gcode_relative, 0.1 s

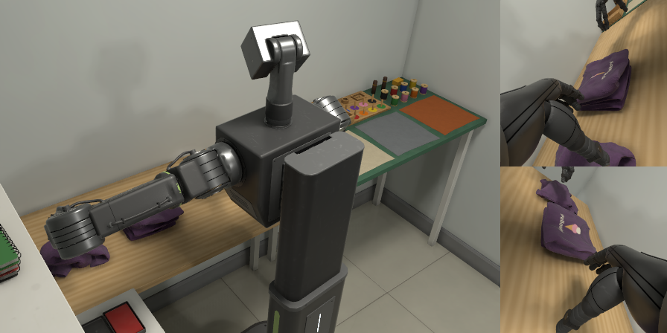R 381 -43 122, 5 5 -100, 63 77 7, 81, tips 13 -10 103, 18 89 104, 4 90 105, -11 90 102, -23 88 85. L 387 339 114, 14 -20 -97, -57 78 -25, 75, tips 12 8 104, 18 -86 105, 4 -74 105, -11 -76 102, -23 -74 92. Base. Camera -724 780 1181, 60 -54 -59, -65 -76 3

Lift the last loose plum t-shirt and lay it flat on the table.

T2 G91 G1 X0.1 Y2.8 Z-1.0 A-0.1 B-0.2 C0.0 S70.1
T2 M100 (thumb) 0.0 -5.8 1.0
T2 M100 (index) -0.1 3.8 1.1
T2 M100 (middle) -0.5 -0.9 0.0
T2 M100 (little) 0.0 -1.9 -0.1
